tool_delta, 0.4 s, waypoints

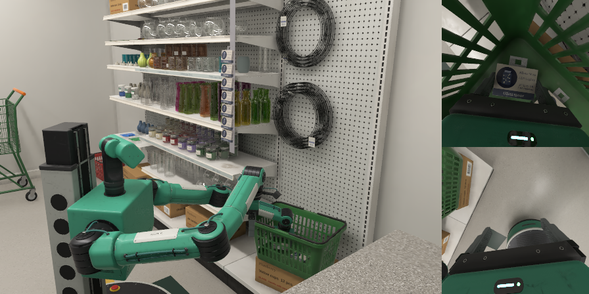R 122 669 1302, 0 100 0, -14 0 -99, 110. L 324 1041 1789, -5 97 26, 98 9 -15, 82. Camera 1228, 0 26 97, 100 0 0

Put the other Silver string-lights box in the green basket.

R500500500500500500500 L498501507500500500515
